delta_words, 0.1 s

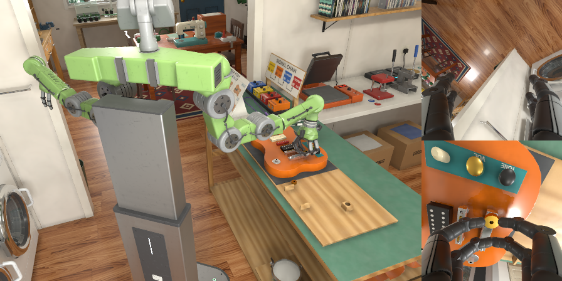R 402 884 1277, -11 99 -8, 59 0 -81, 19, tips 19 -17 130, 18 18 131, -18 6 130, -18 -6 130. L -859 661 1595, -6 84 54, -47 45 -76, 126, tips 18 74 147, 18 -74 147, -18 -74 147, -18 74 147. Base. Camera 966, -3 52 85, 100 5 0

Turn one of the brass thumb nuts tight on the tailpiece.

R left 2 down 1 away 8 cw 24 close 14t499514492i500478487m500480486r500519486 L right 0 tipaway 0 B500500500
